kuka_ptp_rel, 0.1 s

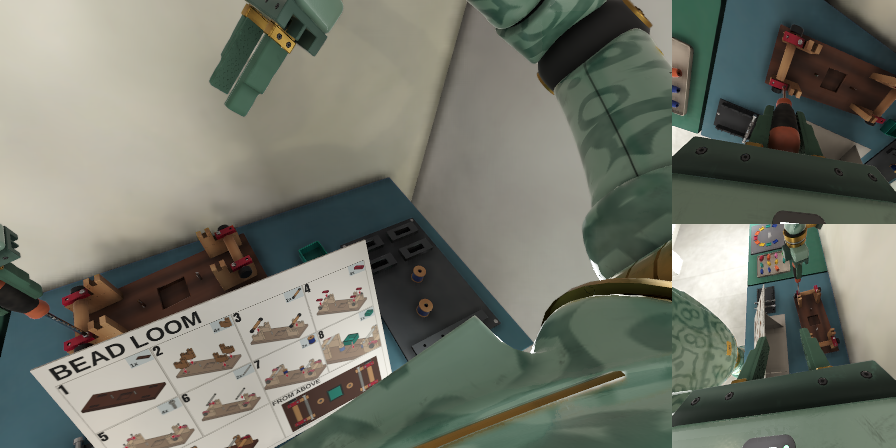R joints 96 49 -63 108 148 -90 0, 414 -100 468, 0 71 -70, 100 0 0, 44. L joints 111 42 -120 95 127 -85 80, 490 251 231, 0 0 -100, 14 -99 0, 29. Torso joints 427. Base. Head -31 50. Camera 104 -39 613, 55 -32 -77, -51 -86 0

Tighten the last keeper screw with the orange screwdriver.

L: PTP_REL {A1 -1.61, A2 0.56, A3 2.39, A4 0.00, A5 -0.65, A6 -1.75, A7 -11.38}
L: GRIP(18.7)
